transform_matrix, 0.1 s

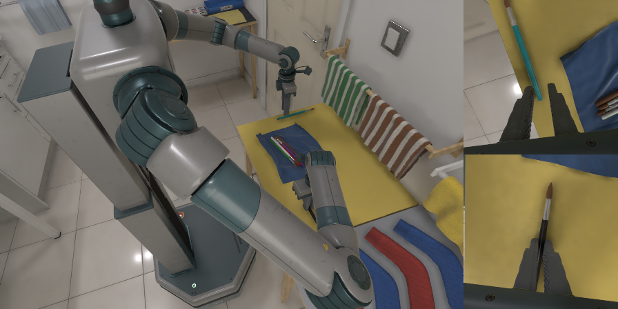R 455 -216 772, 0 0 -100, 100 0 0, 9. L 575 244 825, 2 -2 -100, -18 -98 2, 24. Base. Camera 132 -585 1641, 12 63 -77, 95 -30 -9
right matrix: 0.001 1.000 0.002 0.455 1.000 -0.001 -0.001 -0.216 -0.001 0.002 -1.000 0.772; gripper: 0.009
left matrix: 0.984 -0.178 0.016 0.575 -0.178 -0.984 -0.020 0.244 0.020 0.017 -1.000 0.825; gripper: 0.024
base: 0.000 0.000 0.000

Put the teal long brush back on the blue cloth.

right matrix: 0.002 1.000 0.004 0.455 1.000 -0.002 -0.001 -0.216 -0.001 0.004 -1.000 0.772; gripper: 0.007
left matrix: 0.998 -0.066 0.008 0.584 -0.066 -0.998 -0.010 0.252 0.009 0.009 -1.000 0.821
